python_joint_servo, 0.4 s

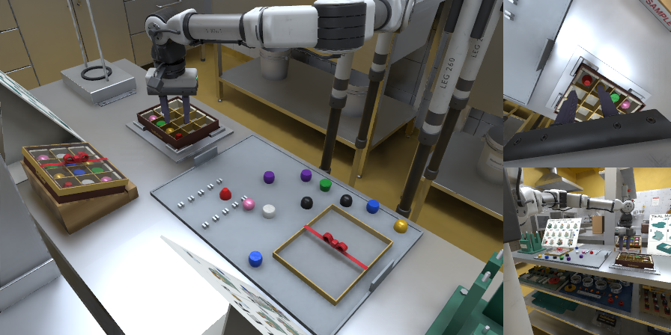R joints -15 101 99 94 79 80 61, 703 -281 83, 0 0 -100, 66 -75 0, 37. Torso joints 615. Camera 1209 397 604, -59 -50 -63, -66 75 1
arm.servo_j([-0.265, 1.768, 1.729, 1.646, 1.383, 1.399, 1.071])
arm.gripper.move(0.037)
torso.move(0.615)

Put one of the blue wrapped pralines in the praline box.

arm.servo_j([-0.462, 1.769, 1.726, 1.670, 1.385, 1.401, 1.243])
